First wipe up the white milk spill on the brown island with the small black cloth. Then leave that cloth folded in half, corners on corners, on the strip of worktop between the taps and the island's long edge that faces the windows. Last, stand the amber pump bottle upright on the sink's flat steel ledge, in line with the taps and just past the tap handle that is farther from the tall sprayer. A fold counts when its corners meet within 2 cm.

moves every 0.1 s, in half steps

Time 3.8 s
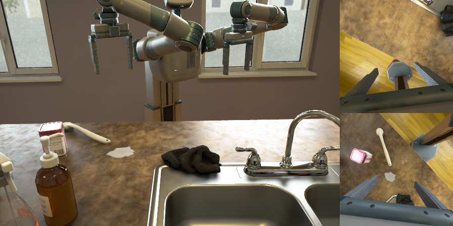C521 R446554510500600500582500557128e519525528 L576570557500600500418500443128e636514616

R500498504 L500498504
hold
R498498506
R493498506501500503500
R486500508502500505500
R481500510505498508500
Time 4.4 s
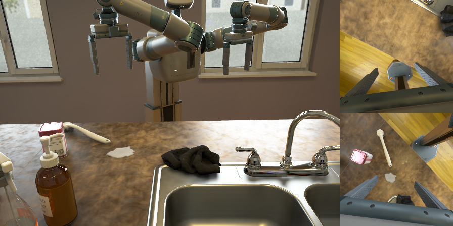C521 R445555511499600501582501557128e519525528 L576570557500600500418500443128e636514616

R476500512506498511500e495528490
R471500514508498514500e494536487
R464500516509498516500e491544484
R458498520512496520500e488546482
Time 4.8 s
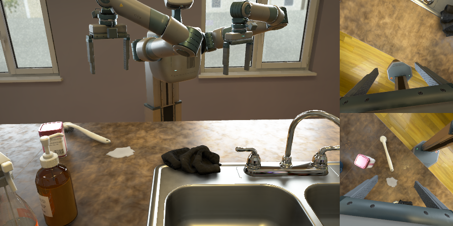C521 R440555513491599505581504559128e518529526 L576570557500600500418500443128e636514616

R455496523515496523500e489546485
R451494528516496525500e489550485
R447492531518496526500e484560481
R444486534521496529500e478566479
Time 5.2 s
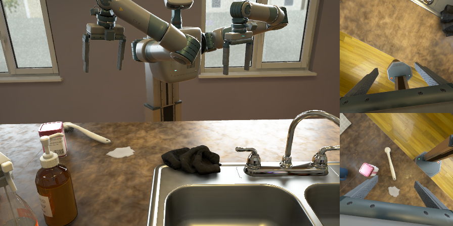C521 R432554516477596514579510561128e515536523 L576569557500600500418500443128e636514616

R443482536524496531500e474568479
R441478537528496534500e473574481
R441470542529494535500e469578481
R445462543533494536500e468582483
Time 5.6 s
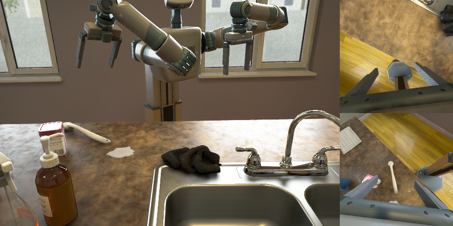C521 R423551522460587527575514565128e511547520 L576570557500600500418500443128e636514616

R448454546537494538500e465586486
R452446546541496539500e462588487
R459436546542498540500e455592489
R466430545546498541500e450596491
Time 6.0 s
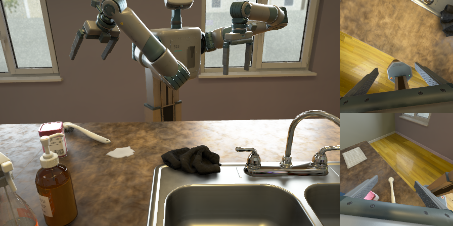C521 R415543529442569543570515570128e504560517 L576570557500600500418500443128e636514616

R477420543551500541500e446596494
R489414539554500542500e441600498
R503408536556504543500e437602503
R521404529558506544500e431604507
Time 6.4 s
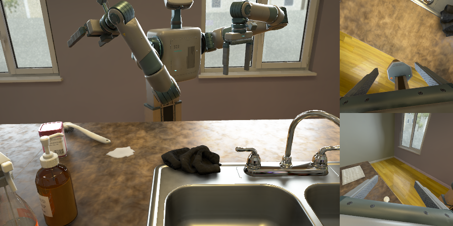C521 R414529534429538560567509574128e495576516 L576569557500600500418500443128e636514616

R536402524562510545500e425602512
R553404518562516545500e419602516
R570408512561522547500e411596519
R586416510558528550500e401594524
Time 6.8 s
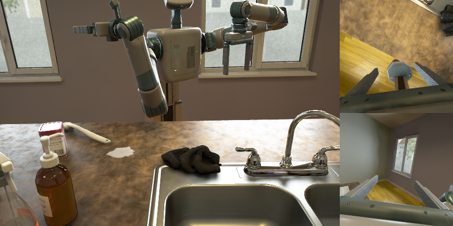C521 R422514537430497572572502570128e483591518 L576570557500600500418500443128e636514616

R600426509551534556500e390590528
R612440511542540563500e378582532
R619456514529544574500e362570535
R622474522516544586500e347554535
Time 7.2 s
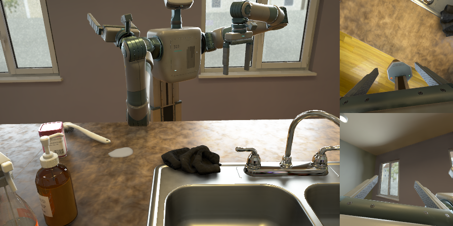C521 R440505538455459579583515554128e464605523 L576570557500600500418500443128e636514616

R622492528506542597500e336536537
R616508532496538606500e331516538
R611520534491534612500e334496536
R605534532491528619500e337478538
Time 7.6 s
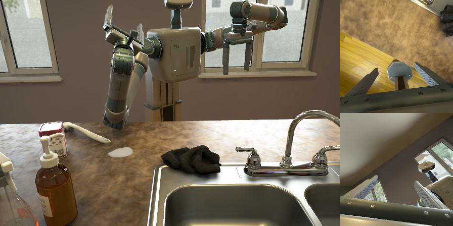C521 R458506542500447585570560538128e438610530 L576570557500600500418500443128e636514616

R603546527494526622500e342464537
R602558518498524626500e348448538
R599572510503524626500e354434538
R597586499507526627500e366422536
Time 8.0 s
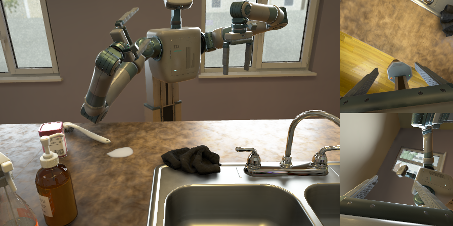C521 R475516544544462582519593532128e413603536 L576570557500600500418500443128e636514616

R596608490507530625500e377410534
R598636480502536623500e396400526
R600664468487536606500e425404512
R595672464467528575500e464424493
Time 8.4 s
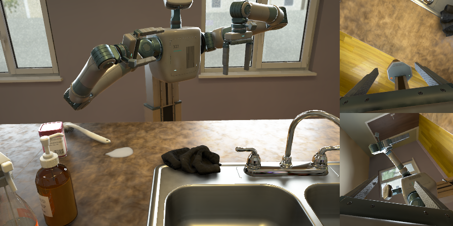C521 R490538540571501571465587534128e395589541 L576569557500600500418500443128e636514616

R588662467450514541500e500454477
R578640475439498513500e528478466
R573620483435486496500e546492460
R571604489433476489500e554494454
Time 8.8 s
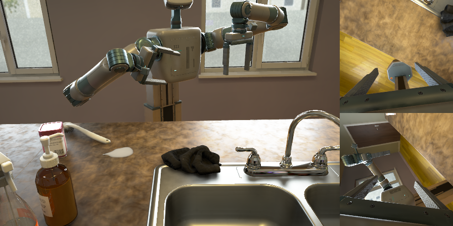C521 R503561535569529566457590506128e397583537 L576570557500600500418500443128e636514616

R567596494435472486500e559494454
R564592495435468486500e559488454
R560590493436466488500e560484455
R557586492436462488500e560482457
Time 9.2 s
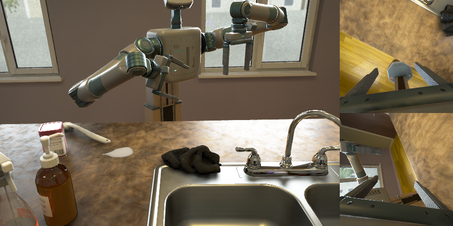C521 R513576533560548564466588466128e406582530 L576570557500600500418500443128e636514616

R551584490437460491500e559478458
R546578488439458491500e558476460
R540574485440456494500e556470461
R532570483442456495500e557470464
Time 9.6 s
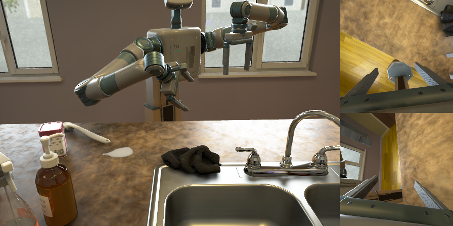C521 R521589531548566558482572433128e415578523 L576570557500600500418500443128e636514616

R528566479443454497500e552464466
R523562474445452498500e551460468
R518556470448452501500e553456469
R515550467450452502500e549456472
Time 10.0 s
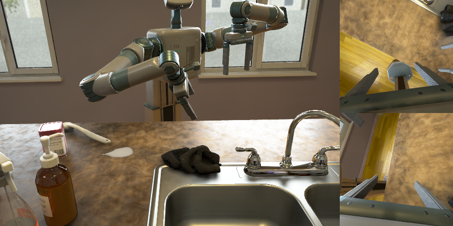C521 R524600526534582547504548413128e423572518 L576570557500600500418500443128e636514616

R510544463451452505500e549454474
R505540459453452505500e541450477
R500534455454452508500e540450479
R496528454458454509500e537452482
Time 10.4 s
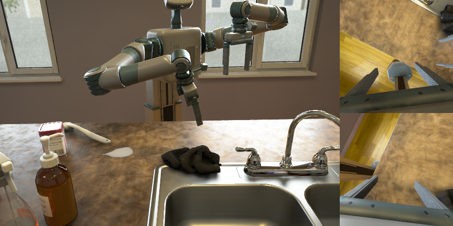C521 R525607519520593531528525407128e429564514 L576570557500600500418500443128e636514616

R495522453460456510500e534454485
R493516452463458512500e533456487
R489512451465458512500e532456489
R487508450466460515500e530458490
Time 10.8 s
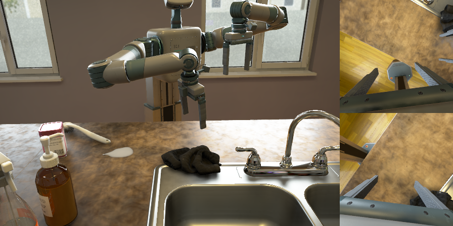C521 R524610511509598516549509413128e434557512 L576570557500600500418500443128e636514616

R486504452468462516500e527456491
R486500454471464514500e527458491
R485496456473468515500e524458494 Le497506497
R485494456476470517500e521462495
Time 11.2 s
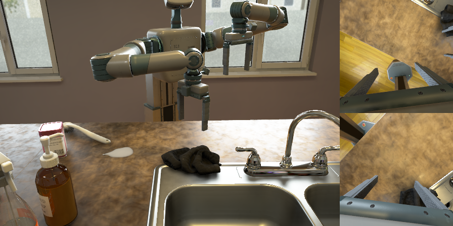C521 R521610503499600500564501424128e437550511 L576570557500600500418500443128e636514616

R484490457479472515500e519466496
R485490460480474514500e520470497
R486488465482478514500e518468498
R486488469482480512500e513474499
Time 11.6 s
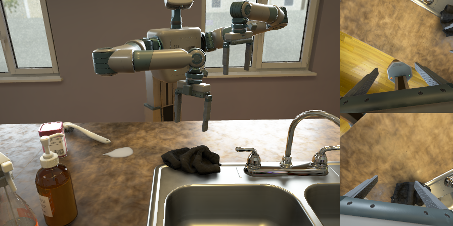C521 R519609496491599489575499434128e440544511 L576570557500600500418500443128e636514616

R487488473487482512500e513478499
R490488477487484510500e509482499
R491490479490488509500e509484499
R491490484491490507500e511484500
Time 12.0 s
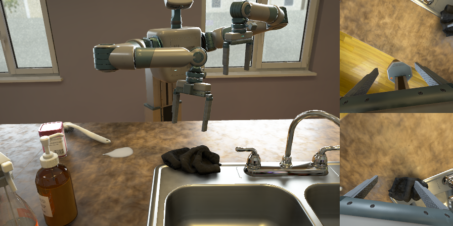C521 R517608492487597482580499440128e441540511 L576570557500600500418500443128e636514616

R494492489493494506500
R496492494496494505500
hold
hold
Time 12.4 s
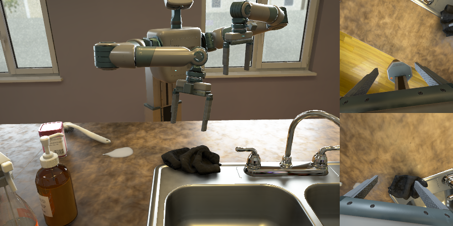C521 R516607490485597479582500443128e441539511 L576570557500600500418500443128e636514616

hold
hold
R501498503
hold
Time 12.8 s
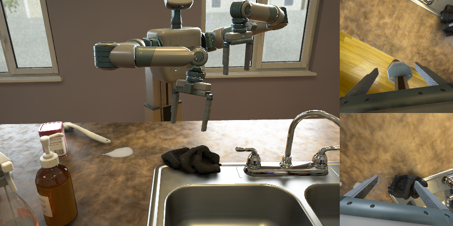C521 R516607490485597479582500443128e441539511 L576570557500600500418500443128e636514616

R502496505
hold
hold
hold
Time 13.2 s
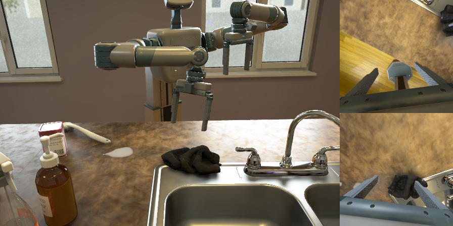C521 R517607490485597479582500443128e442539511 L576570557500600500418500443128e636514616

hold
R499498502501506498460
R500500500499512497460
R500502496500526494460
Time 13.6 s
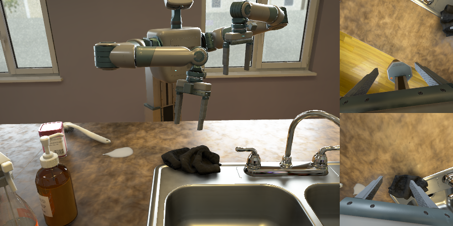C521 R516607490485597480580500440088e442539511 L576570557500600500418500443128e636514616

R500504494501538492460
R500506489504550491460
R501508485504558489480
R502510484505564487500
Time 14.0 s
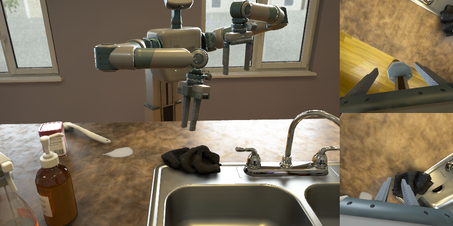C521 R516608488486598486560497420036e442540510 L576570557500600500418500443128e636514616

R502510484503566486500
R502510484503566486500e503506499
R502510484503566486500
R503508482503566486500
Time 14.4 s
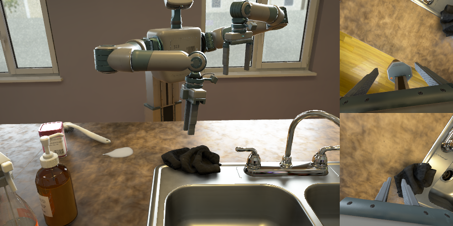C521 R517610485489599493527496404036e441542510 L576570557500600500418500443128e636514616

R502510484503566486500
R503508482503566486500
R505508482503564486500
R504508484505560487500
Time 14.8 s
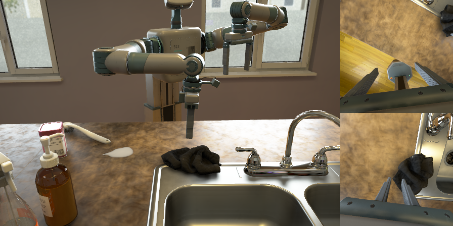C521 R517612481495600498490497401036e440543511 L576570557500600500418500443128e636514616

R504508484502554488500
R502504488501542492500
R503502493500530494500
hold
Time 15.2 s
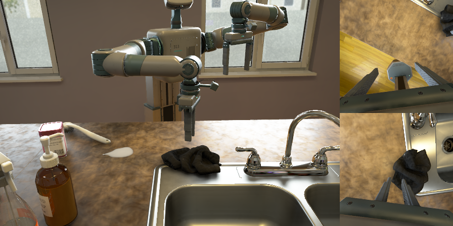C521 R518613479500600500467500405036e439545511 L576570557500600500418500443128e636514616

hold
hold
hold
R499504504500504500500
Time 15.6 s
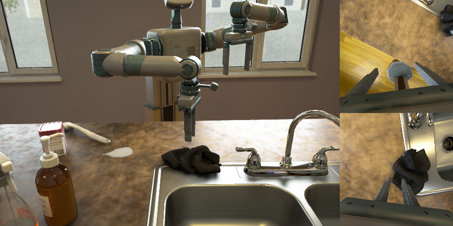C521 R518614479500600500466500406036e438545511 L576570557500600500418500443128e636514616

R496512505500508500500
R492528503500516500500
R488540504500520500500
R486550503500524500500
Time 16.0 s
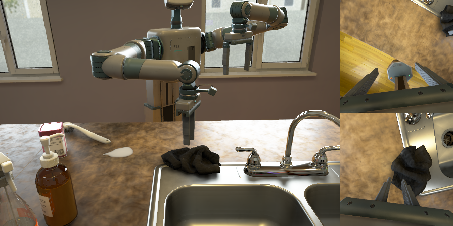C521 R516618479500600500458500409036e437547511 L576570557500600500418500443128e636514616

R487554501500524500500
R490550503500518500500
R495544502500512500500
R497536503
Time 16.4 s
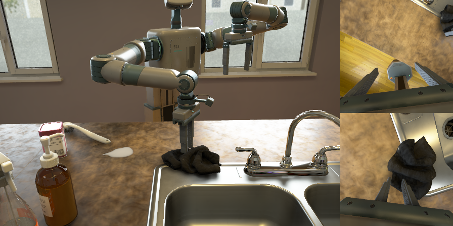C521 R515627479500600501449500414036e436551511 L576570557500600500418500443128e636514616

R499528504
R500518504
R500512504
Re510498497
